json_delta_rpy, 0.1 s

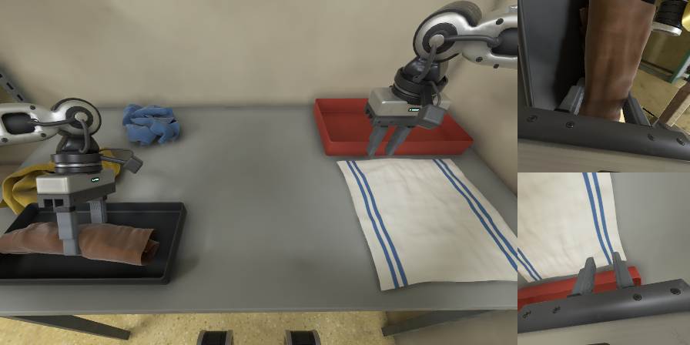R 452 -250 111, 0 0 -100, 0 100 0, 28. L 288 304 45, -67 0 -75, -75 -2 67, 54. Base. Head 0 49. Camera 118 0 417, 66 0 -75, 0 -100 0

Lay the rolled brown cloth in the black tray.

{"left": {"position": {"x": 1.7, "y": -0.1, "z": -1.2}, "rotation": {"roll": 0.0, "pitch": -2.3, "yaw": -0.1}, "grip": 0.41}}
